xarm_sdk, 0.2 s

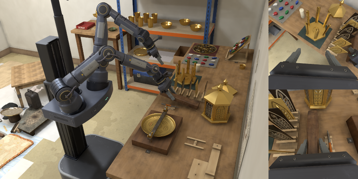R 610 205 51, 64 1 -77, 2 -100 0, 39. L 439 422 184, 46 26 -85, 50 -87 0, 88. Base. Camera 993 -1070 971, -39 74 -54, 90 43 -6
right.set_servo_cartesian([610.4, 204.5, 50.8, 180.0, -39.9, 1.0])
right.set_gripper_position(303)
left.set_servo_cartesian([438.6, 422.0, 184.1, 180.0, -31.9, 30.0])
left.set_gripper_position(677)
base.move(0.0, 0.0, 0.0)

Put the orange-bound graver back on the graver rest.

right.set_servo_cartesian([608.3, 204.4, 37.8, 180.0, -40.1, 1.1])
right.set_gripper_position(259)
left.set_servo_cartesian([438.7, 422.2, 184.0, 180.0, -31.9, 30.0])
base.move(0.1, 0.0, 0.0)
